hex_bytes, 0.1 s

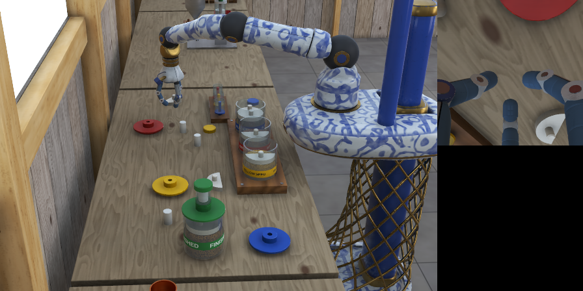R -171 901 2038, 1 100 0, -53 1 85, 32, tips 0 -24 146, 20 12 147, -20 12 147. Base. Camera 1749, 0 47 88, 100 0 0

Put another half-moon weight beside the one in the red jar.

800800800800800800C698008008008008008008008008007ED6E87FF
